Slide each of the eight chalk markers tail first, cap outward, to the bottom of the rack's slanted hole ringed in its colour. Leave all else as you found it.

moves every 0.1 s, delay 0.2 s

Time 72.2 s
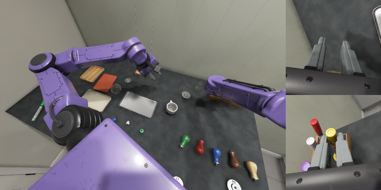C555 R633615327592539500479549416016e581548256 L519606356550584523428555457030e409570331 E540555

R501506503
R501506503
R501507503
R502507503
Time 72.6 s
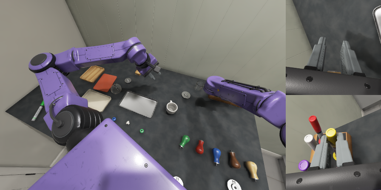C555 R634616328592539500479549415016e581550257 L519606356550584523428555457030e409570331 E540555

R502506503
R501506503
R501506503
R501505503
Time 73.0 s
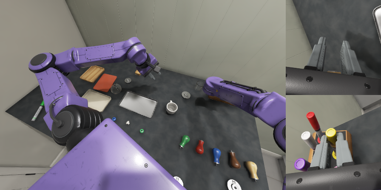C555 R634619330592539500479549416016e581553258 L519606356550584523428555457030e409570331 E540555

hold
hold
hold
R501502501500499501514
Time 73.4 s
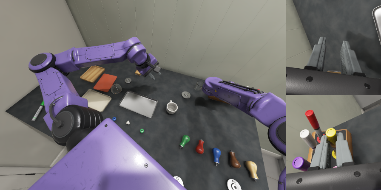C555 R635620331592538499479549416016e581555260 L519606356550583523429555457030e409570331 E540555

R501501500
hold
R500498499500500500500
R499498499
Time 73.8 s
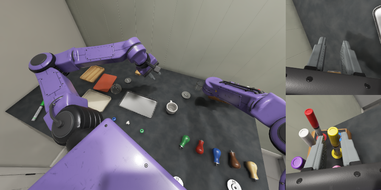C555 R635620330592539500479549415030e581555259 L519606356550584523428555457030e409570330 E540555

hold
hold
hold
hold
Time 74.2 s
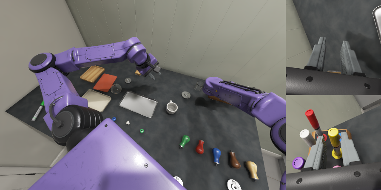C555 R634620330592539500479549415030e581554259 L519606356550584523428555457030e409570331 E540555

hold
R492496500 L491501499500500500516
R483492499 L481502498499499500500
R474482497499499501500 L467504495497498500500
R470471493498496503500 L454505493495495500500
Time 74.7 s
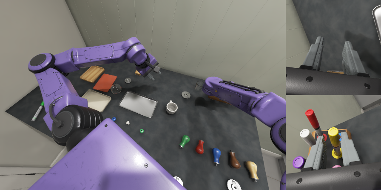C555 R633619330592539500479549415030e581554259 L517606356550584523428555456046e408570330 E540555

R477458487493489508500 L442507491491491500500
R486450480489482514500 L433508489486485500500e462523444
R494451471486476518500 L428509487480479500500
R496458462485471520500 L426509486476474501500
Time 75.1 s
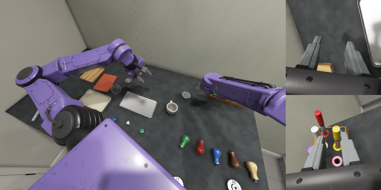C555 R625609328590543505483544412030e580544255 L502608354549585520432552448046e399576319 E540555

R496469454486468519500e542460412 L426509487473470502500
R496479448487466518500e542474405 L427510487471468503500
R495488445489465517500 L427510487471466505500
R495494442490464516500 L427509487472466506500
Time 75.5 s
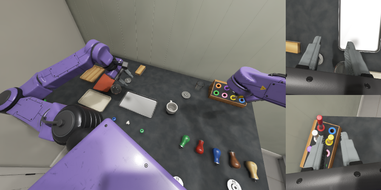C555 R623596315574564523506527404030e592526232 L477611350544589511452534419046e388583299 E540555

R495499442492464514500 L427509487473465508500
R494502442494464513500 L427508487473465510500
R494507444496464512500e524553408 L426509487474465511500
R493513447497466510500e522574415 L426509488475465512500
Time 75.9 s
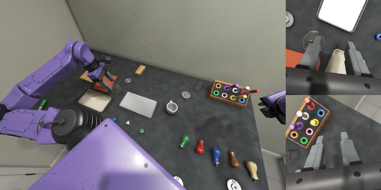C555 R622594296548578540541521411030e605525199 L453614346537593498488502401046e384584283 E540555

R494521453499471508500e516583430 L426509488476464514500
R496528460500478506500e508581445 L426508488477464515500
R498529470500486504500e501563462 L426508488478464517500
R499525478500492502500 L425508488479465518500
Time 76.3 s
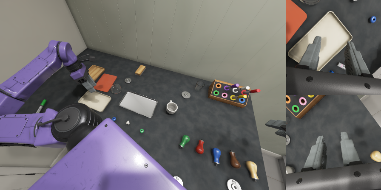C555 R620597281524583551566524429030e612546169 L431617342530594485524478405046e383578274 E540555

R499517487 L425508489480465520500
L425508489481465521500
L425508488483465522500
L425508488484466523500
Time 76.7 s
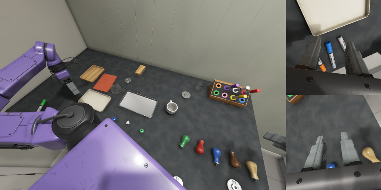C555 R619605272515583554574527439030e612564159 L404620338519594471568466435046e384568270 E540555

L425509488485467524500
L425509488486468524500
L424509489488472522500
L424509490491477519500
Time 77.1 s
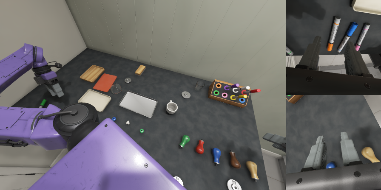C555 R619606272515583554574527439030e612565158 L382622334511591460592475469046e384561273 E540555

L430509491493484515500
L439510493496490511500
L454512496498495507500
L469515500499498504500
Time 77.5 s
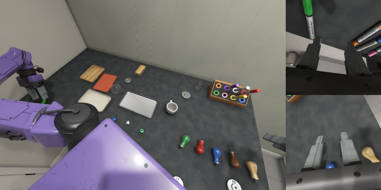C555 R619606272515583554574527438030e612565158 L357625331505587452600494499046e385560281 E540555

L483515503
L492513504
L498509504
hold
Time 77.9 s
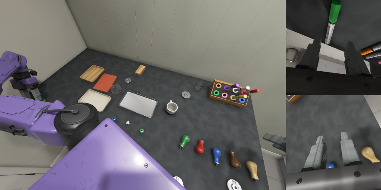C555 R619605272515583554574527438030e612565158 L345630330503586450600499504046e385563287 E540555

hold
L500500500
hold
hold
L498508502
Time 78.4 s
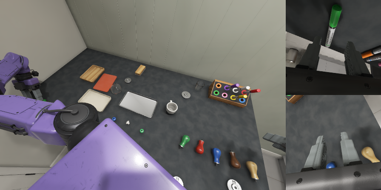C555 R619606272515583554574527438030e612565158 L344632331502586450600500504046e385565288 E540555

L497516505500501500500
L496524507500502500500
L496527508
L498524508
L499519507500501501486
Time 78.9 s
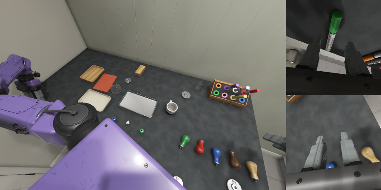C555 R619606272515583554574527438030e612565158 L343636332501586450600500503046e385567290 E540555

L500513504
L500508502
L500504501501500500500
hold
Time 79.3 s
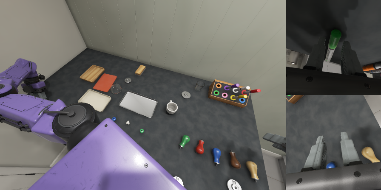C555 R619606272515583554574527438030e612565158 L343644334500586449600500502032e386572294 E540555

hold
L500500500500500500468
hold
hold
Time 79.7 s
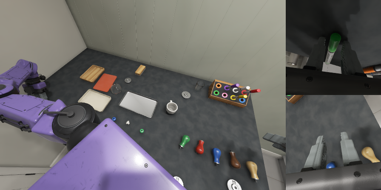C555 R619606272515583554574527438030e612565158 L343645334500587450600500502032e386572294 E540555

hold
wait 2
L500491500
L501481501
L505467502
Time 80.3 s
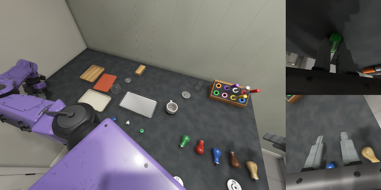C555 R619606272515583554574527438030e612565158 L343645335500587450600500502016e386572294 E540555

L512458505500501499500
L528453513500502497500
L545454521500503495500
L559459526500505492500
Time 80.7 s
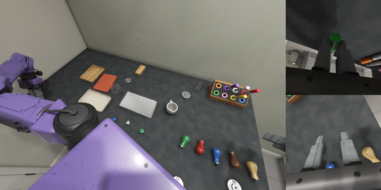C555 R619606272515583554574526438030e612565158 L345634336500587450600500501016e386567292 E540555

L566464527500507490500
L572471524501510486500
L576477520502512483500
L579482515504514480500
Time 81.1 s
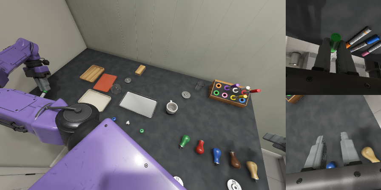C555 R619606272515583553574526438030e612565158 L364620344504587451600492494016e386559292 E540555

L581485511505515478500
L582488508506517477500
L583489507506517476500
L583491506507518476500
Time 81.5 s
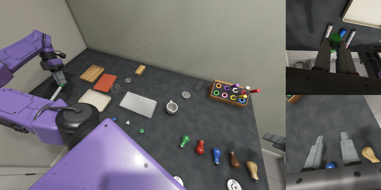C555 R619606272515583553574526438030e612565158 L390614349515587453593472477016e387558291 E540555

L583492505508518476500e498524506
L583493504510518476500
L583493503511517477500
L584494502512517477500
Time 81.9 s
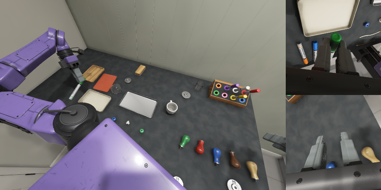C555 R619606272515583554574526438030e612565158 L417611351528585456576452456016e386565292 E540555

L584495502512517478500
L584495502513516478500
L584495502514516478500
L583495501516515478500
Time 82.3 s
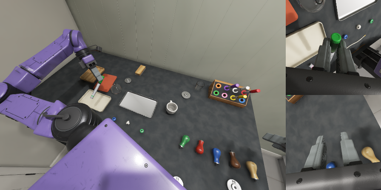C555 R619606272515583554574527438030e612565158 L441610352539583460555444438016e387575297 E540555

L583495500516515478500
L583495500517515479500e513502527
L582496500517515479500e516497530
L582496500518514480500e517492531
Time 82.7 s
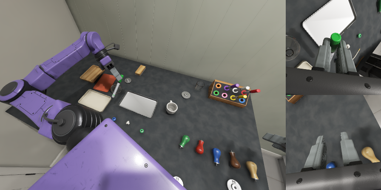C555 R619606272515583554574526438030e612565158 L472608352553577465525447419016e390580306 E540555

L582496499519513480500
L582496499520512481500
L581495498521512481500
L581495498521512481500
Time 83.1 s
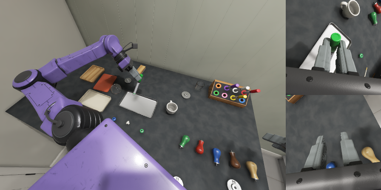C555 R619606272515583554574526438030e612565158 L496607352562572470502460409016e396578317 E540555

L581495497522512482500
L581495497522511482500
L581495496523510483500
L581495495524509483500
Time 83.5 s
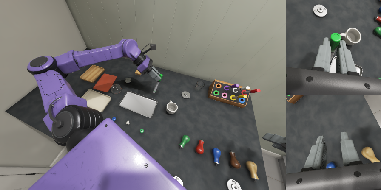C555 R619606272515583554574526438030e612565158 L526606351573564477480488403016e407572329 E540555

L581496493524509484500
L580495490523508485500
L580496487522507487500e564493522
L578496482519505489500e565488516
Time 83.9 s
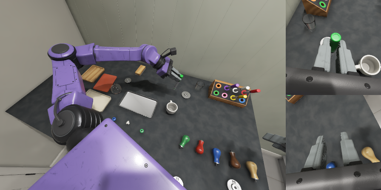C555 R619606272515583553574526438030e612565158 L553605349582555483469518407016e424566340 E540555

L577496477517504490500e571482510
L575496473514503492500e575472502
L573497471511503494500e577468494
L567500473507502496500e574469487
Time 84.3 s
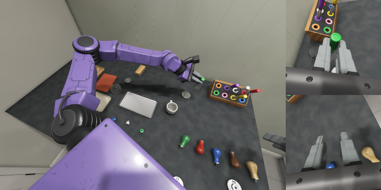C555 R619606272515583553574526438030e612565158 L579603343587548489467541415016e446562346 E540555

L559503477505501497500e567475483
L548506485e554487484
L537508492e542494486
L525510498e526509494
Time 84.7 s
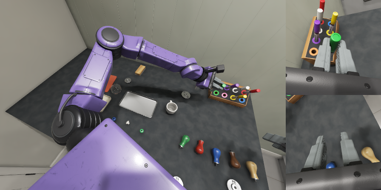C555 R619606272515583553574526438030e612565158 L601604334589545490467549419016e470554344 E540555

L515509503e512519501
Le503519504
L502503504
hold
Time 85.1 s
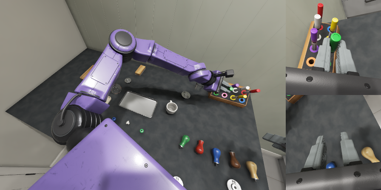C555 R619606272515583554574527438030e612565158 L609608333589544491467550420016e481555341 E540555

hold
hold
hold
L500502501
L501503502
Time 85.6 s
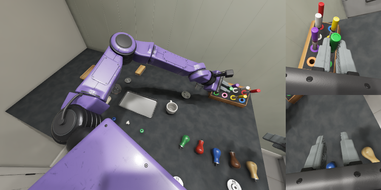C555 R619606272515583554574527438030e612565158 L610608333589544491467550420016e481558342 E540555

L501504502
L501504503
L501505503
L501506503
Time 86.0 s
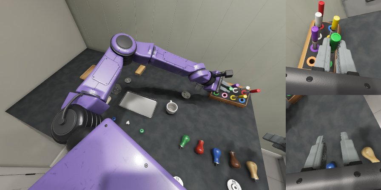C555 R619606272515583554574527438030e612565158 L610609334589544491467550420016e481559342 E540555

L501506503
L501506503
L501506504
L501506504
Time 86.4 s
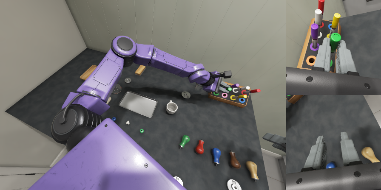C555 R619606272515583554574527438030e612565158 L610611335589544491467550420016e481561342 E540555

L501506504
L501506503
L501506503
L501506504
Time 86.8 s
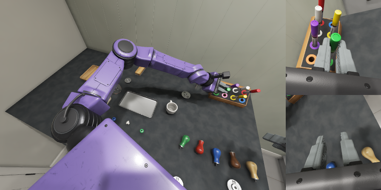C555 R619606272515583554574527438030e612565158 L611613336589544491467550420016e481564343 E540555

L501507504
L501506504
L501506503
L501506503
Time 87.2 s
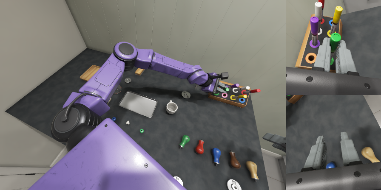C555 R619606272515583554574527438030e612565158 L611615337589544491467550420016e482567343 E540555

L502506504
L502506504
L501507503
L501506503
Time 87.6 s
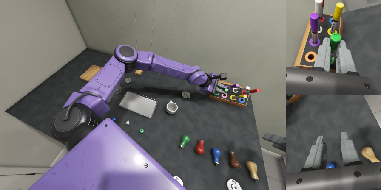C555 R619606272515583554574527438030e612565158 L612617338589544491467550420016e482570343 E540555

L501506503
L501505503
hold
hold
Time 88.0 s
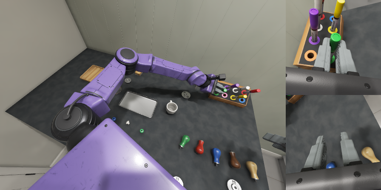C555 R619606272515583554574527438030e612565158 L612619339589544491467550420016e482573343 E540555

hold
L500502501499500501514
L500501500
L500499500
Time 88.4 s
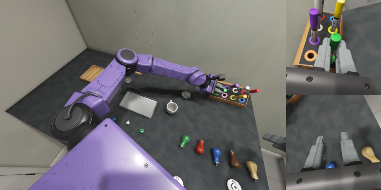C555 R619606272515583554574527438030e612565159 L612619340590544491467550420016e482574343 E540555

hold
hold
hold
hold
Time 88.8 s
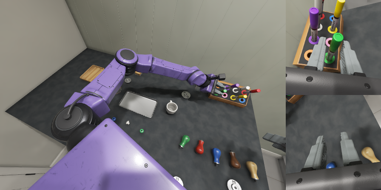C555 R619606272515583554574527438030e612565158 L612619339589544491467549420030e482574343 E540555

hold
hold
hold
L492496500
L483492502
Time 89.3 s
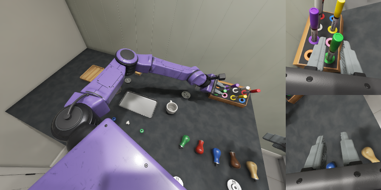C555 R619606272515583554574527438030e612565158 L612619339589544491467549420030e482574343 E540555

L468487505
L456485507501499502500
L442486512502497505500e451463507
L432488515502496508500e444460503
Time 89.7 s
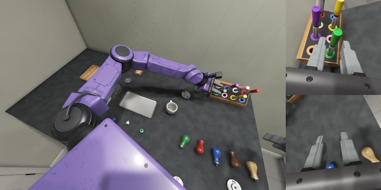C555 R619606272515583554574527438030e612565158 L606617341589544491467550420030e477571345 E540555

L425491518503494512500e439464499
L422493519503492515500
L421493520504491516500
L421493520504491516500
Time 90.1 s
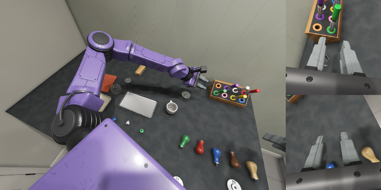C555 R619606272515583554574527438030e612565158 L583613346585552497467549419030e460559346 E540555

L421494520504491517500
L421494520504492517500
L421494521504492517500
L421493520503492517540
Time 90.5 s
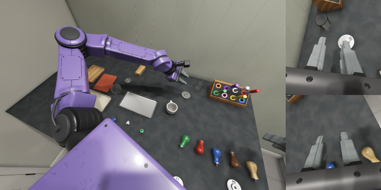C555 R619606272515583554574527438030e612565158 L557610353574567509467547418030e438553343 E540555

L422493520503491517540
L423493520503492516540
L431494518503493513526
L440495515502495509500
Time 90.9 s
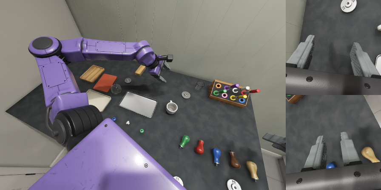C555 R619606272515583554574527438030e612565158 L534608359562577517467545417068e418557335 E540555

L453496511501497506500
L465497509
R500500500 L479498505
hold
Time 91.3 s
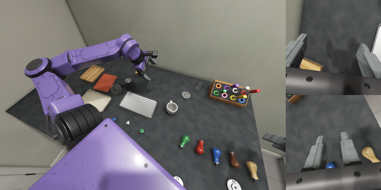C555 R619606272515583554574527438030e612565158 L513606365552582523467544417094e405573327 E540555

L496500501
hold
hold
hold
B497500499
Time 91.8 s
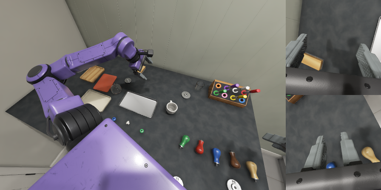C555 R619606272515583554574527438030e612565158 L507606366550583524467544416094e403579325 E540555

B489500496
B483500493
R498498497500500500500 B486500494
B490500497
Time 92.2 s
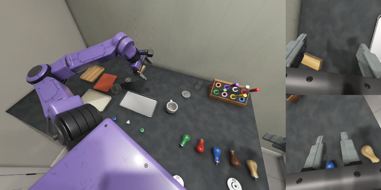C555 R619606271514583553574527438030e612565158 L507606366550584523467543416094e403578324 E540555

B484500500
B469500500
B455500500
B445500500
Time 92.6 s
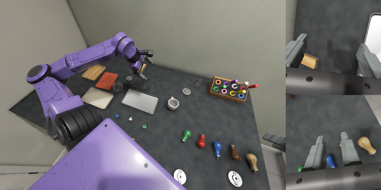C555 R619606271514584553574527438030e611565158 L507606365550584523466543416094e402578324 E540555

B440500500
B440500499
R502502503 B446500499
B456500499
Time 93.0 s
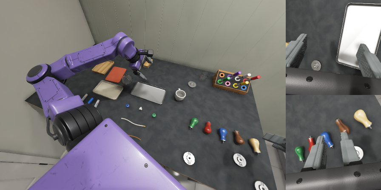C555 R619605272515583554574527438030e615565162 L508605366550583524467544417094e406578328 E540555

B469500500
B484500500
B496500503
B500500509
